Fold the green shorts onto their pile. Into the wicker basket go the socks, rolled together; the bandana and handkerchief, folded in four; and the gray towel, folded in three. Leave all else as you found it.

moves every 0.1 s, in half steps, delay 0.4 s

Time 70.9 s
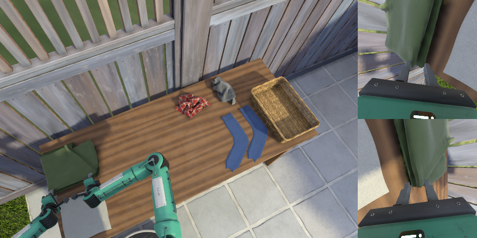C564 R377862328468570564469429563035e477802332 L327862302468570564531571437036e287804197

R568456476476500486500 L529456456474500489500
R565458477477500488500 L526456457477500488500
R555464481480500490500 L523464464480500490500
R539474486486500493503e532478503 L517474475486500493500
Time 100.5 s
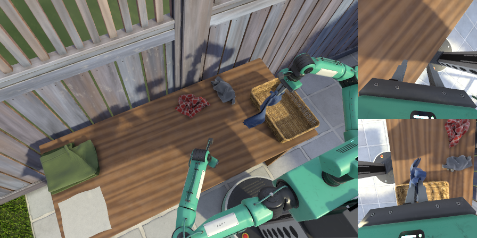C564 R624774420477597488448498586006e721763439 L547837349538591519579479443050e508782247

hold
hold
hold
L504498502500498500500
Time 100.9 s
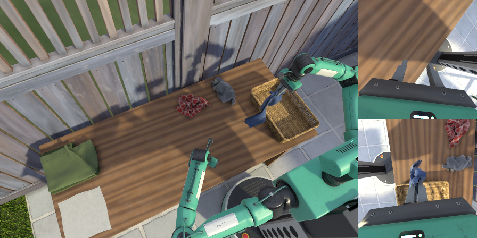C564 R624774420477597488448498586006e721763439 L547837349538591519579479443050e508782247

L506498505501496498500
L508496511500490496500
L511494519501486494500
L515492528500480491500
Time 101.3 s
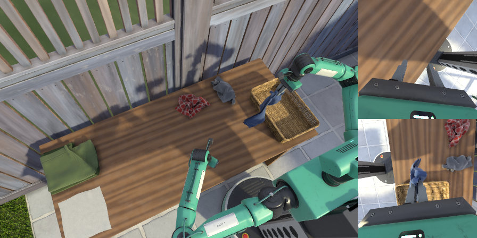C564 R624774420477597488448498586006e721763439 L548837349538591519579479443050e508782247

L521490535501476489500
L522488540500472487500
L527486545499466484500
L531482551499462479500e488506534
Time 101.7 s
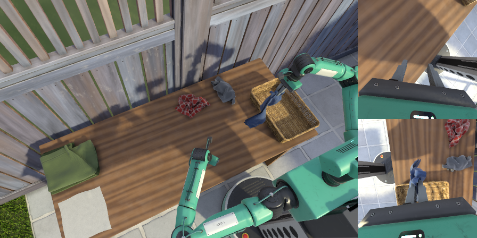C564 R624774420477597488448498586006e721763439 L549836352539589522583476449050e508782248

L533478554497460474500e488504537
L536474558496458471500e489506541
L540472562495456469500e489510546
L542468563494454463500e489510544
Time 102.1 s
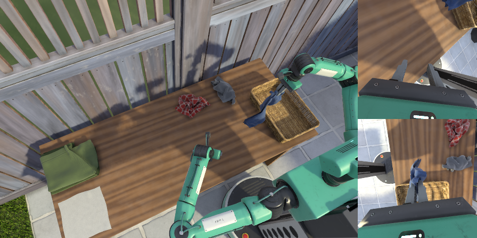C564 R624774420477597488448498586006e721763439 L554834362544584532589464472050e506785255

L544464564492454458500e491510549
L549460564489454454500e490506551
L551458563486454451500e491502554
L551454563486456448500e493502555
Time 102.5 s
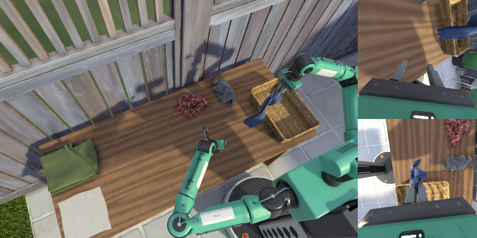C564 R624774420477597488448498586006e721763439 L562828375550574544582443502050e503786263

L552450562482458446500e494504557
L554448558481460444500e496500558
L554448553480464441500e498500557
L553446551477468439500e498494557
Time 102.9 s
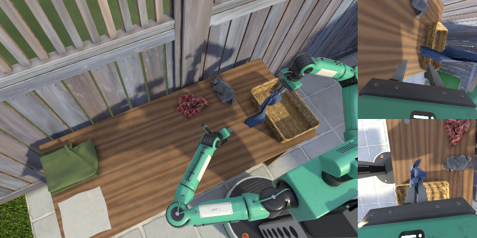C564 R624774420477597488448498586006e721763439 L572820389558560555552421531050e502787274

L553446546477472439500
L553446542477474439500
L551448537476478441500
L548448533475482443500
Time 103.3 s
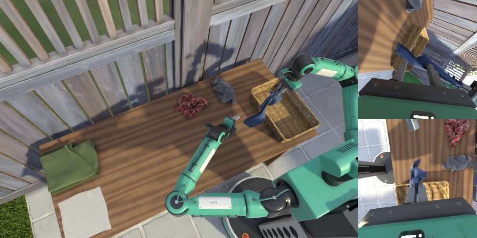C564 R624774420477597488448498586006e721763439 L583809401564543563505415552050e501786286

L546450529474484445500
L543454526475488447500
L540456522476492450500
L538460519477494455500e508496542
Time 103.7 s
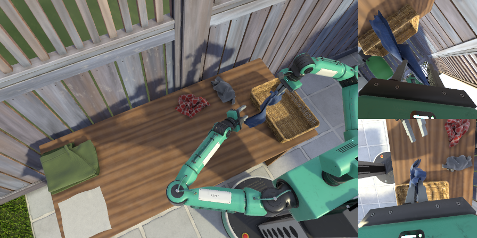C564 R625774420477597488448498586006e721763439 L592799409568528568466430563050e501785294

L535462515478496458500e506494537
Re497502501 L532466512483496462500e506496532
L527470509485498468500e505500529
Re496502500 L523476507486500473500e505502525
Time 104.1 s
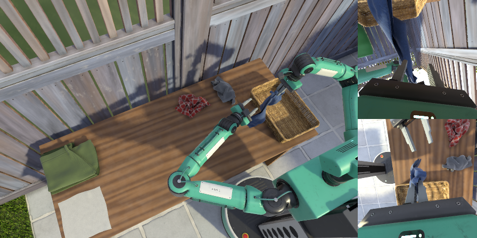C564 R625775420477597488448498586006e721763439 L601789415571513569438465570050e503781305

L520480505488500479500e506500523
L516486504490500484500
L511488501495500488500
L507492499496500494500
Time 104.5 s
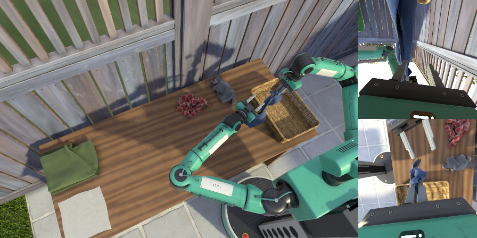C564 R625774420477597488448498586006e721763439 L606783418572503569432490572050e504779311

hold
hold
hold
hold
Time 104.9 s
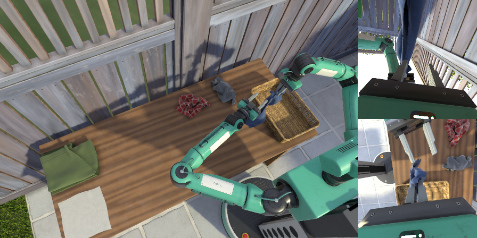C564 R625775420477597488448498586006e721763439 L608781419573500569431500573050e505779313

hold
hold
L503498495
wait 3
R499498502501496498500
R494498504504494497500
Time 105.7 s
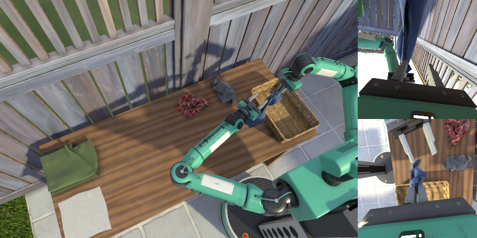C564 R625774420477597488448498586006e721763439 L608781418573500569431500573050e505778313

R488500505504490496500e480490499
R483500507507486495500e477480497
R479498512508484493500e471470495
R474498512508482493500e467474495
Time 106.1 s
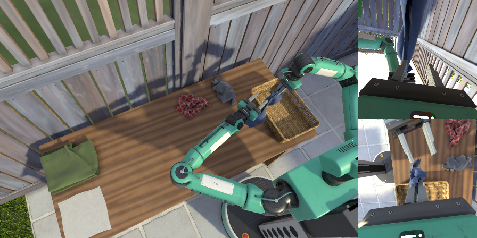C564 R624774421478597488446498584006e719763439 L608781418573501569431500573050e505778313

R473498509507482495500e464482496
R472498502507486495500e465478494
R475498492506490496500e473468491
R475498483e475476492
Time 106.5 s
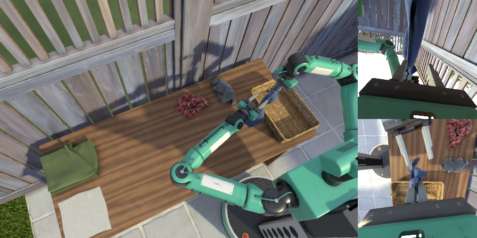C564 R619775424484598491437497578006e714757438 L608781418573500569431500573050e505778313

R478498478e476488495
R477498475
R477498475
R476498472
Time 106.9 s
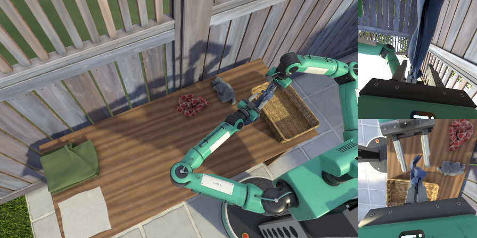C564 R613775423488599494431496572006e708752436 L608781418573500569431500573050e505778313

R478498476500498500500
R483498480
R489498486
R495498491
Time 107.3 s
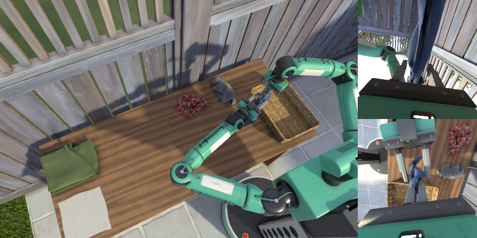C564 R608775418488599494431496573006e704751436 L608781418573500569431500573050e505778313

R500498496
hold
hold
hold
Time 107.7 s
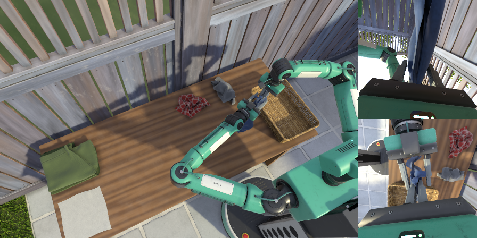C564 R604775415488599494431496572006e699750435 L608781418573500569431500573050e505778313

hold
hold
hold
hold
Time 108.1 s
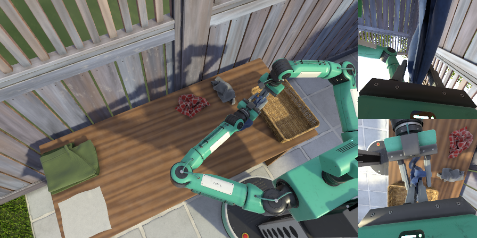C564 R604775415488599494431496572006e699750435 L608781418573500569431500573050e505778313

hold
hold
hold
hold
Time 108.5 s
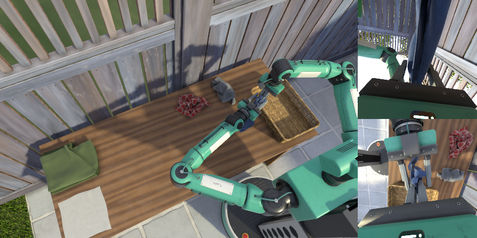C564 R604775415488599494431496572006e699750435 L608781418573500569431500573050e505778313

hold
hold
hold
hold
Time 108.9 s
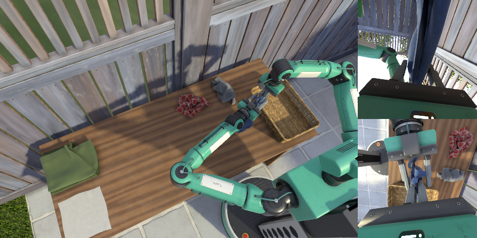C564 R604775415488599494431496572006e699750435 L608781418573500569431500573050e505778313

hold
hold
hold
hold
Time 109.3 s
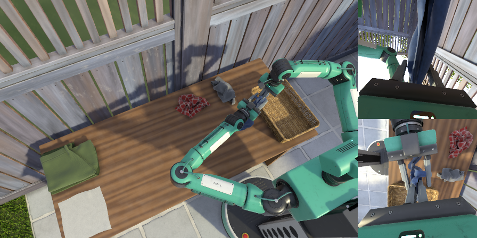C564 R604775415488599494431496572006e699750435 L608781418573500569431500573050e505778313

hold
R504498500
R506498501
R509500504
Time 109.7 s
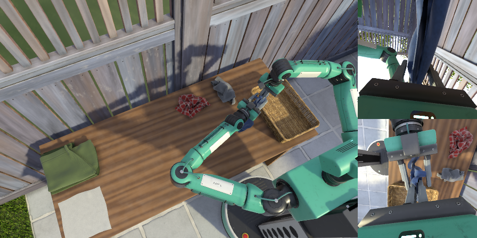C564 R604775415488599494431496572006e699750435 L608781418573500569431500573050e505778313

R513500506
R511500505
R507500504
hold
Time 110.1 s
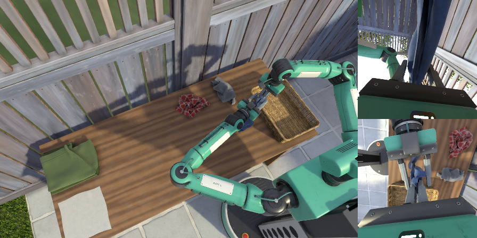C564 R605775415488599494431496572006e699750435 L608781418573500569431500573050e505778313

R504498500
hold
hold
hold
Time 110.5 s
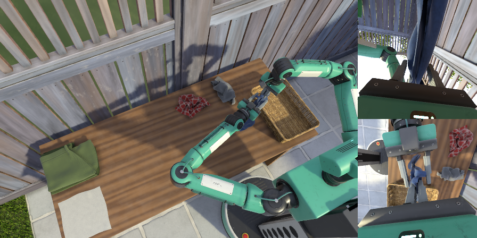C564 R606775416488599494431496572006e700751435 L608781418573500569431500573050e505778313

hold
hold
L505498498500500500490
hold
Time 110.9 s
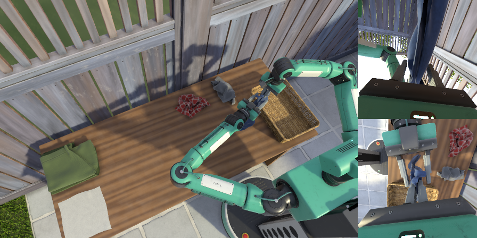C564 R606775416488599494431496572006e701751435 L608781418573500569431500573050e505778313

hold
L503498499502500501490
hold
hold
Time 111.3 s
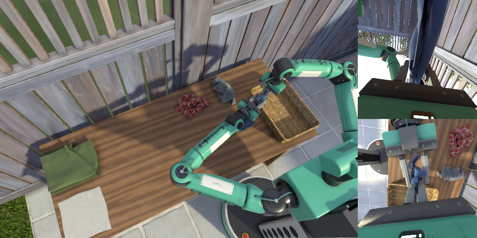C564 R606775416488599494431496572006e701751435 L608781418573500569431500573040e505778313

hold
L504498497500500500490
hold
hold
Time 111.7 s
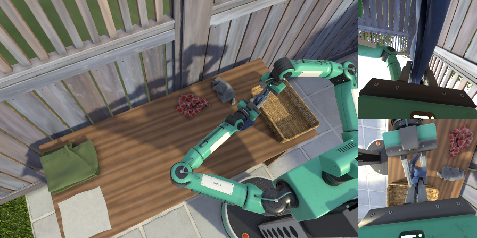C564 R606775416488599494431496572006e701751435 L608781418573500569431499573030e505779313

hold
L505498498500500500490
hold
hold
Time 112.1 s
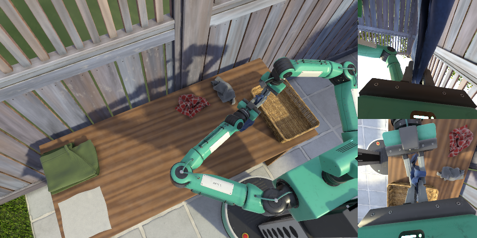C564 R606775416488599494431496572006e701751435 L608781418573500569431500573020e505779313

hold
L503498499500500500490
hold
hold
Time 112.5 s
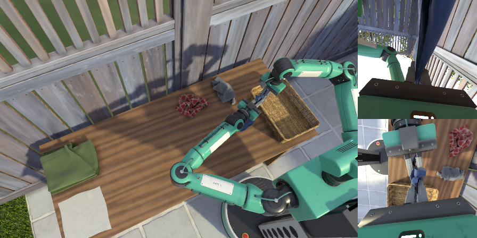C564 R606775416488599494431496572006e701751435 L609781418573500569431500573010e505779313

hold
hold
hold
hold
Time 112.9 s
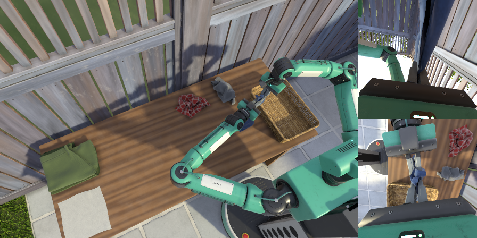C564 R606775417488599494431496572006e701751435 L608781418573500569431500573004e505779313

hold
hold
hold
hold
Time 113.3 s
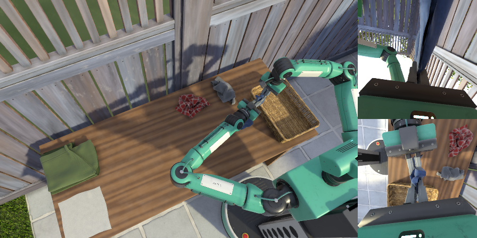C564 R606775416488599494431496572006e701751435 L608781418573500569431500573004e505779313

hold
hold
hold
hold
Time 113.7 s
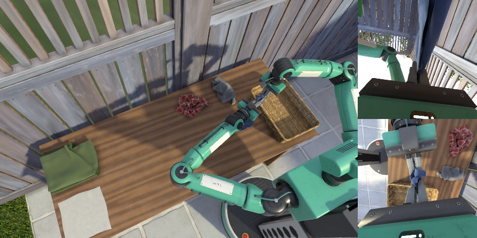C564 R606775416488599494431496572006e701751435 L608781418573500569431500573004e505779313

hold
hold
hold
hold
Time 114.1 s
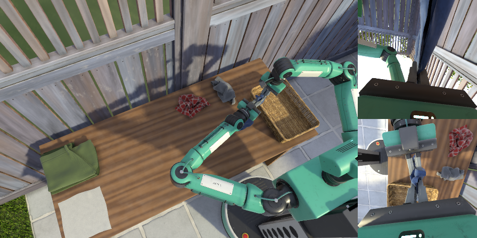C564 R606775416488599494431496572006e701751435 L608781418573500569431500573004e505779313

hold
hold
hold
hold
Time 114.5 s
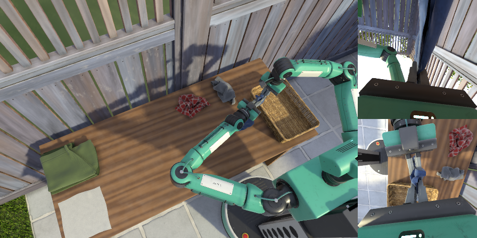C564 R606775416488599494431496572006e701751435 L608781418573500569431500573004e505779313

hold
hold
hold
hold
hold
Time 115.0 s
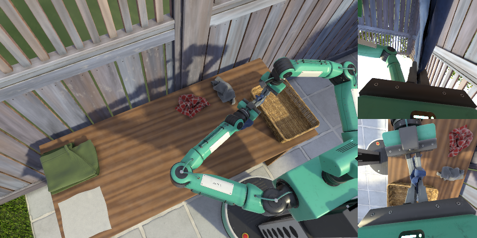C564 R606775416488599494431496572006e701751435 L608781418573500569431500573004e505779313

hold
hold
hold
hold
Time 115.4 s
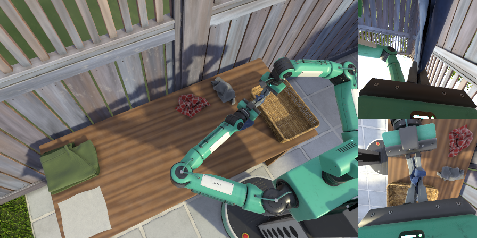C564 R606775416488599494431496572006e701751435 L608781418573500569431500573004e505779313

hold
hold
hold
hold
hold
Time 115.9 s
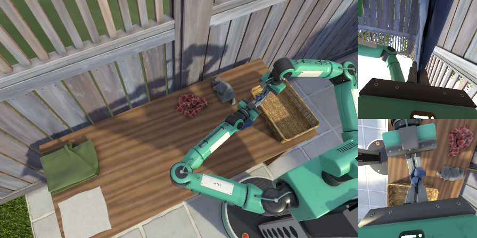C564 R606775416488599494431496572006e701751435 L608781418573500569431500573004e505779313

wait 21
R504498497500500500510
R504498497500500500505
hold
hold
R503500499500500500497
hold
R504496497500500500519
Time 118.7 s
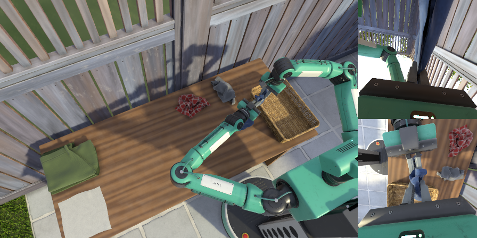C564 R606775416488599494431496572011e701751435 L608781418573500569431500573004e505779313

R504490500
R507480504500500500514
R512466508
R516458512499500502505e513482495
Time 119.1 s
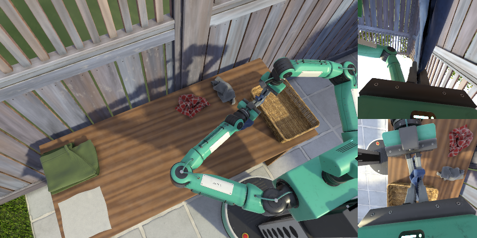C564 R606775416488599494431496572007e701751435 L608781418573500569431500573004e505779313

R524462519497500505500
R533472528494500513508
R543486539490500520500 L505498498
R552496548488500525508
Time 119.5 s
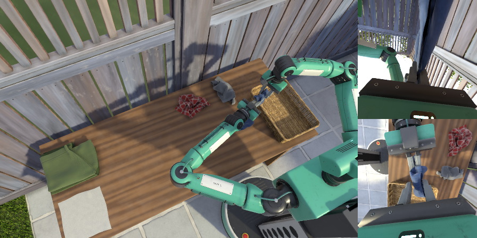C564 R608770418488599494431496572034e702748434 L608781418573500569431500573004e505779313

R556500550486500529500
R556500550486500529508e586552507
R554500549486500529500e584554502
R552500548486502529509e577554498
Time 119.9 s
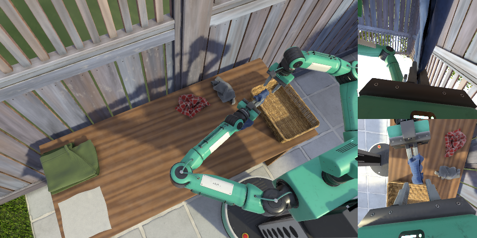C564 R615765425477597489431492572050e715753437 L608781418573500569431500573004e505779313

R552500548484502528500e570552494
R549500545486500524503e560544492
R539500535490500520500
R525498521494500513500
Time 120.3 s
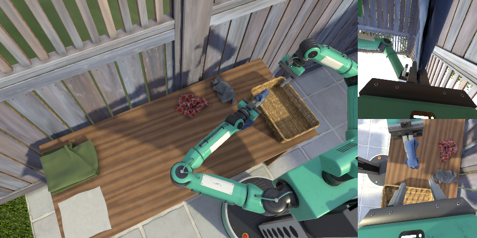C564 R626766436458588479434486574066e733765437 L609781418573500569431500573004e505779313

R510498507
hold
hold
hold
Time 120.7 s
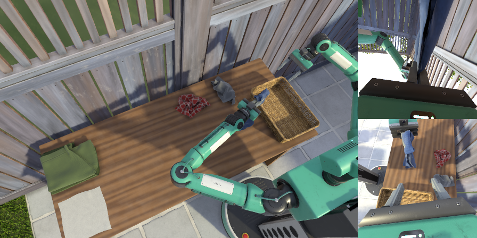C564 R635766445443577472437482575070e743772435 L609781418573500569431500573004e505779313

hold
hold
hold
R500498496
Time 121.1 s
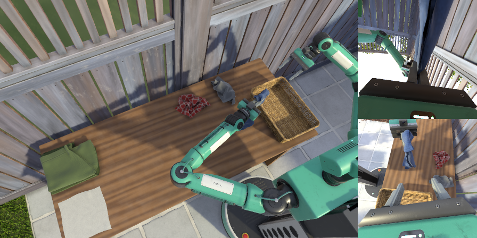C564 R636766446443577471437482575070e744772435 L609781418573500569431500573004e505779313

hold
hold
L502498496522500522500
L501498498546500543500
L501498498555500552500
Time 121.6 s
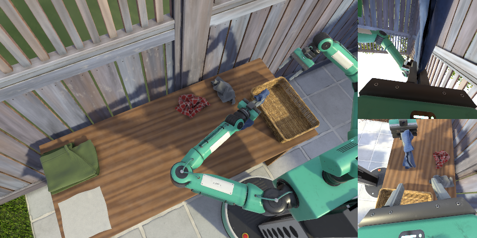C564 R636766445443577471437482575070e744772435 L609781418573500569431500573004e505779313

L502498496555500552500
L504498497555500552500
L504498497555500552500e502482505
L504498497555500552500e504474506
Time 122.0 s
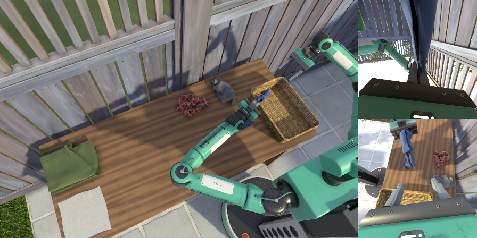C564 R636766445443577471437482575070e744772435 L608781418573500569436465568004e505779313

L504498497555500552500e504470506
L504498497555500552500
L504498497555500552500
L504498497557500553500e504484506
